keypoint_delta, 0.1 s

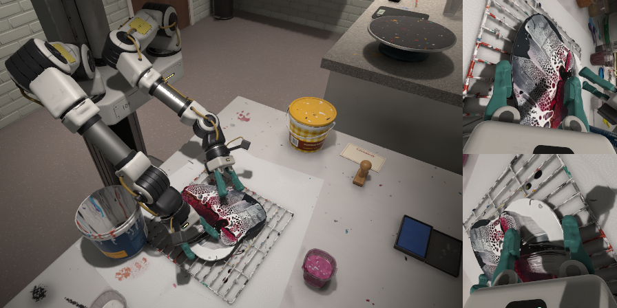R -72 674 390, 52 82 -24, -76 32 -57, 57. L -1 666 547, 37 54 -75, -52 -55 -65, 72. Camera 724, 0 70 72, 100 0 0

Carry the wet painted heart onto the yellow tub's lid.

R503483502497500500504499506 L498482496498497499498500496
